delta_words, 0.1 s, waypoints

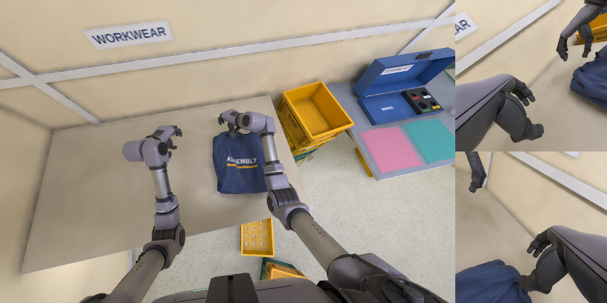R -11 682 402, -18 98 3, -59 -13 80, 46, tips 15 16 124, 23 77 125, 5 78 125, -14 78 122, -35 78 109. L -239 646 306, 11 99 11, -20 13 -97, 47, tips 15 -16 124, 23 -78 125, 5 -78 125, -14 -78 122, -35 -78 110. Base. Camera 834, 0 93 36, 100 0 0

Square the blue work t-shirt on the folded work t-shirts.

R right 3 up 13 near 6 tipnear 1 ccw 2 open 4t499497500i500503500m500503500r500503500l499503500 L right 1 close 1t500500500i500501500m500501500r500500500l500500500 B500499500
